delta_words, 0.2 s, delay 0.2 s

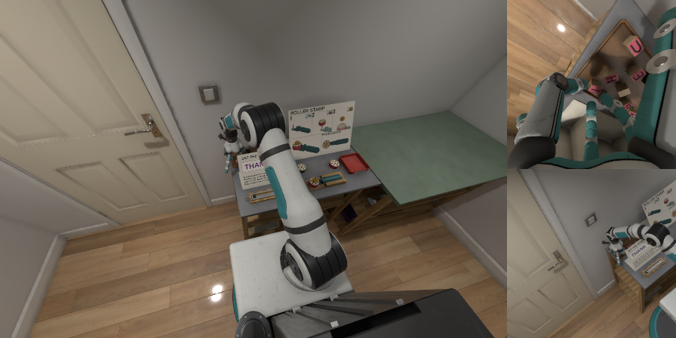R -102 765 657, 6 100 -1, 100 -6 -7, 31, tips 0 -24 146, 113 -36 129, 14 19 146, -14 19 146, -113 -37 129. Base. Camera 818, 0 80 60, 100 0 0

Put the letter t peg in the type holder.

R right 6 down 21 away 4 ccw 1 close 1i500500500m500500500r500500500l500500500
